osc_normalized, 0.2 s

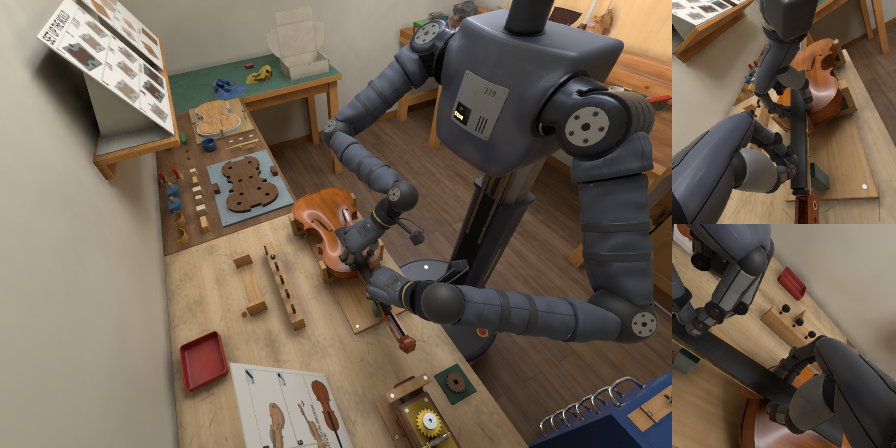R 433 24 918, 3 -12 -99, 100 -3 3, 29, tips 15 23 124, 24 67 125, 6 68 125, -10 43 56, -22 42 51. L 434 151 938, 0 -21 -98, -30 93 -20, 0, tips 15 -41 124, 24 -50 125, 7 -50 125, -10 -41 61, -21 -40 55. Base. Camera 679 466 1610, -27 -63 -73, -89 44 -6

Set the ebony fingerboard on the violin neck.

[0.000, 0.000, 0.000, 0.000, 0.000, 0.000, 0.70, 0.000, 0.000, 0.000, 0.000, 0.000, 0.000, 0.000, 0.000, 0.000, 0.000, 0.000, 0.000, 0.000, 0.000, 0.000, 0.000, 0.000, 0.000, 0.000, 0.000, 0.000, 1.00, 0.000, 0.000, 0.000, 0.000, 0.000, 0.000, 0.000, 0.000, 0.000, 0.000, 0.000, 0.000, 0.000, 0.000, 0.000, 0.000, 0.000, 0.000]
